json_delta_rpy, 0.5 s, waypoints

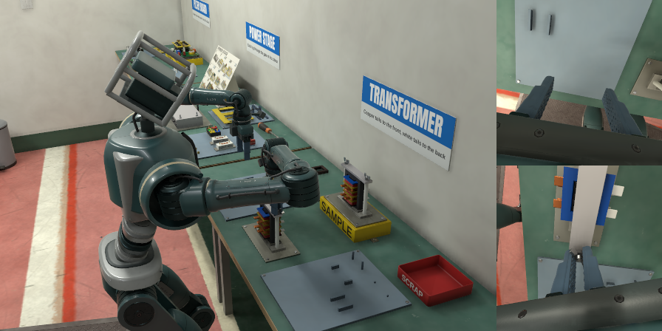R 385 -72 957, 0 0 -100, 93 37 0, 11. L 407 296 997, 0 0 -100, 0 -100 0, 67. Base. Camera -149 -1358 1776, 29 85 -43, 94 -34 -4

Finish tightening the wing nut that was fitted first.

{"right": {"position": {"x": -0.8, "y": 0.5, "z": 0.1}, "rotation": {"roll": 0.5, "pitch": -0.1, "yaw": -0.7}, "grip": 0.31}, "left": {"position": {"x": -0.2, "y": 0.0, "z": -0.2}}, "base": {"forward": -0.1, "left": 0.0, "turn_left": 0.0}}
